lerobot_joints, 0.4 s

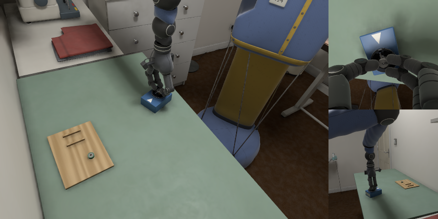R joints 113 56 -124 126 -68 2 -86, 607 -325 859, 2 5 -100, -47 -88 -6, 13, tips 0 -20 160, 15 15 160, -15 15 161. Torso joints 638. Camera 1200 -42 1433, -64 -27 -72, -48 87 10
{"j1.pos": 113.5, "j2.pos": 56.4, "j3.pos": -124.4, "j4.pos": 125.6, "j5.pos": -67.8, "j6.pos": 1.9, "j7.pos": -85.9, "grip.pos": 8, "thumb_x.pos": 0.0, "thumb_y.pos": -19.9, "thumb_z.pos": 159.7, "index_x.pos": 15.2, "index_y.pos": 15.3, "index_z.pos": 160.4, "middle_x.pos": -15.2, "middle_y.pos": 15.3, "middle_z.pos": 160.7, "t1.pos": 638.3}

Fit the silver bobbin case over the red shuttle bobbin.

{"j1.pos": 113.5, "j2.pos": 56.4, "j3.pos": -124.4, "j4.pos": 125.6, "j5.pos": -67.9, "j6.pos": 2.0, "j7.pos": -85.9, "grip.pos": 28, "thumb_x.pos": 0.0, "thumb_y.pos": -34.7, "thumb_z.pos": 159.6, "index_x.pos": 15.2, "index_y.pos": 32.0, "index_z.pos": 160.4, "middle_x.pos": -15.2, "middle_y.pos": 32.1, "middle_z.pos": 160.7, "t1.pos": 638.4}
